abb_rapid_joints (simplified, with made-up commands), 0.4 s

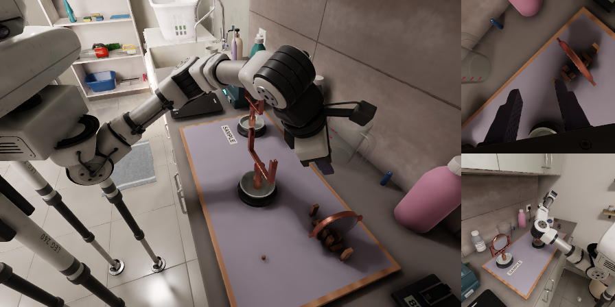R joints -34 115 71 89 97 98 -43, 822 -112 256, 54 13 -83, -16 -95 -25, 40. Torso joints 685. Base. Camera 627 -436 572, 0 74 -67, 100 -1 -1
MoveAbsJ [-33.6,115.1,70.9,89.4,97.0,98.1,-43.2], v10, fine, tool0;
g_MoveTo 39.6;
Set_torso [685.0];
Set_base [0.0,0.0,0.0];

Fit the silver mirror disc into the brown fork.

MoveAbsJ [-26.7,109.0,75.7,92.4,118.1,94.3,-73.7], v200, fine, tool0;
